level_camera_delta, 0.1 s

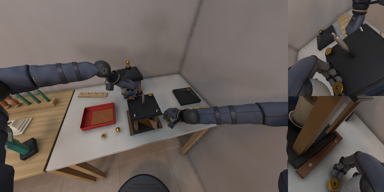R 164 575 348, 1 100 4, -46 -3 89, 34, tips 15 22 124, 24 71 125, 6 71 125, -10 40 66, -21 39 59. L -78 410 400, 0 100 0, -95 0 -31, 17, tips 15 -31 124, 23 -63 125, 6 -63 124, -10 -42 56, -22 -42 51. Base. Head 0 45. Camera 591, 0 70 71, 100 0 0

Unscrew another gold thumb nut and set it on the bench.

R501503499500500500501t501499501i500501500m500499500r500500500l500500500 L501500500501465500485t503472489i498513496m499512495r500500500l501501501 B500500500 E500500
